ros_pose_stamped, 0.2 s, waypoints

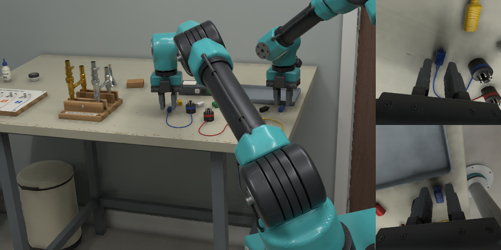R 714 -121 31, 0 -1 -100, -65 -76 0, 25. L 834 220 30, 0 0 -100, -39 -92 0, 25. Camera -892 643 699, 89 -25 -39, -29 -96 -5
right_pose: {position: {x: 0.7140, y: -0.1207, z: 0.0315}, orientation: {x: 0.939, y: -0.345, z: 0.001, w: 0.003}}
right_gripper: {position: 0.0250}
left_pose: {position: {x: 0.8336, y: 0.2197, z: 0.0304}, orientation: {x: 0.980, y: -0.199, z: -0.002, w: 0.000}}
left_gripper: {position: 0.0245}

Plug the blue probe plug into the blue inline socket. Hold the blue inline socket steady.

right_pose: {position: {x: 0.7146, y: -0.1198, z: 0.0185}, orientation: {x: 0.939, y: -0.344, z: 0.002, w: 0.002}}
left_pose: {position: {x: 0.8341, y: 0.2206, z: 0.0174}, orientation: {x: 0.980, y: -0.198, z: -0.001, w: 0.000}}
